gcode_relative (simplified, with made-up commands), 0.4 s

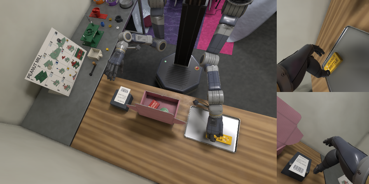R 566 -320 218, 67 1 -74, 74 1 67, 96, tips 15 -12 123, 21 106 124, 4 106 125, -13 107 122, -28 104 102. L 694 307 84, 8 49 -87, -99 10 -4, 64, tips 15 -7 124, 24 -86 125, 7 -86 125, -10 -40 66, -21 -39 60. Base. Camera 886 52 1008, -30 -25 -92, -33 93 -14

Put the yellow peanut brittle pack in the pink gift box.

T1 G91 G1 X0.3 Y0.5 Z0.0
T2 G91 G1 X6.7 Y16.8 Z-1.7 A-0.4 B0.7 C4.3 S64.2
